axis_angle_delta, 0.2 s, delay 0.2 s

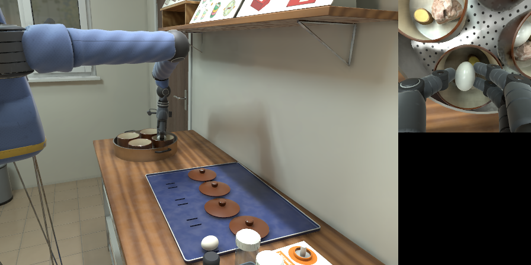R 822 119 83, -6 3 -100, 55 83 -1, 29, tips 0 -27 176, 15 24 177, -15 25 178. Base. Camera -81 -1188 599, 64 71 -29, 74 -67 2

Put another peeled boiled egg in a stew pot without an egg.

position: -0.1 0.0 -0.2; rotation: 0.39 -0.92 0.03 0.3; gripper: 1.4; thumb: 0.0 0.3 -0.1; index: 0.0 -0.2 0.0; middle: 0.0 -0.3 0.0
base: 0.0 0.0 0.0
